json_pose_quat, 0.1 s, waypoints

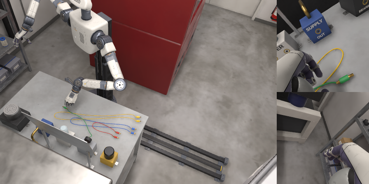R 420 -435 233, 3 9 -100, 97 -26 0, 96, tips 15 -12 123, 21 106 124, 4 106 125, -13 107 122, -28 104 102. L 456 230 71, 5 -16 -99, -95 -31 0, 14, tips 17 -27 107, 17 -67 108, 6 -44 74, -10 -40 66, -21 -39 60. Base. Camera 993 1303 1681, -50 -38 -78, -69 72 9
{"right": {"position": [0.420, -0.435, 0.233], "rotation": [0.026, -0.792, -0.609, -0.036], "gripper": 0.096, "thumb": [0.015, -0.012, 0.123], "index": [0.021, 0.106, 0.124], "middle": [0.004, 0.106, 0.125], "ring": [-0.013, 0.107, 0.122], "little": [-0.028, 0.104, 0.102]}, "left": {"position": [0.456, 0.230, 0.071], "rotation": [0.047, 0.807, -0.584, 0.068], "gripper": 0.014, "thumb": [0.017, -0.027, 0.107], "index": [0.017, -0.067, 0.108], "middle": [0.006, -0.044, 0.074], "ring": [-0.010, -0.040, 0.066], "little": [-0.021, -0.039, 0.060]}, "base": [0.000, 0.000, 0.000]}

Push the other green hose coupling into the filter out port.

{"left": {"position": [0.460, 0.226, 0.068], "rotation": [0.052, 0.810, -0.581, 0.070], "gripper": 0.015, "thumb": [0.018, -0.026, 0.106], "middle": [0.006, -0.044, 0.073], "little": [-0.022, -0.040, 0.059]}, "base": [0.000, 0.000, -0.001]}
